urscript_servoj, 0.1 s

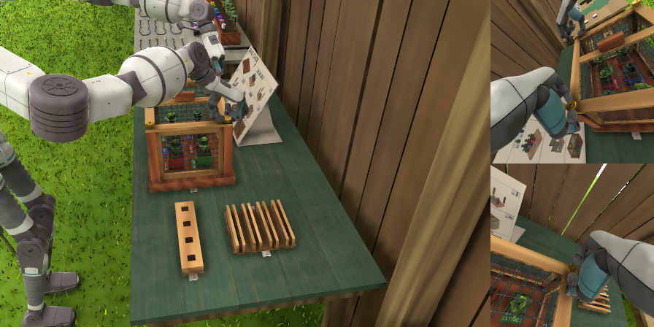R joints 79 43 -81 94 44 -70 67, 787 -187 249, -1 2 -100, 99 -16 -1, 10, tips 24 36 133, 26 77 135, 9 55 79. L joints 81 41 -79 75 102 -57 -44, 791 172 248, 1 0 -100, -37 93 0, 10, tips 24 -36 133, 26 -78 135, 9 -56 79. Torso joints 564. Base. Camera 576 -1374 939, 18 80 -58, 98 -20 3
servoj([1.3842, 0.7462, -1.4109, 1.6404, 0.7630, -1.2198, 1.1643]) # right
rq_move(234) # right
set_thumb([0.024, 0.036, 0.133]) # right
set_index([0.026, 0.077, 0.135]) # right
set_middle([0.009, 0.055, 0.079]) # right
servoj([1.4059, 0.7110, -1.3771, 1.3012, 1.7756, -0.9879, -0.7628]) # left
rq_move(233) # left
set_thumb([0.024, -0.036, 0.133]) # left
set_index([0.026, -0.078, 0.135]) # left
set_middle([0.009, -0.056, 0.079]) # left
set_torso([0.564])
set_base([0.000, 0.000, 0.0000])

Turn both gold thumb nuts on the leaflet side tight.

servoj([1.3693, 0.6497, -1.3949, 1.5994, 0.6733, -1.5259, 1.5512]) # right
rq_move(255) # right
set_thumb([0.024, 0.042, 0.130]) # right
set_index([0.027, 0.071, 0.133]) # right
set_middle([0.009, 0.055, 0.080]) # right
servoj([1.4049, 0.6007, -1.3293, 1.0938, 1.9198, -1.2552, -1.2212]) # left
rq_move(255) # left
set_thumb([0.024, -0.042, 0.131]) # left
set_index([0.027, -0.071, 0.133]) # left
set_torso([0.565])
set_base([0.000, 0.000, 0.0001])
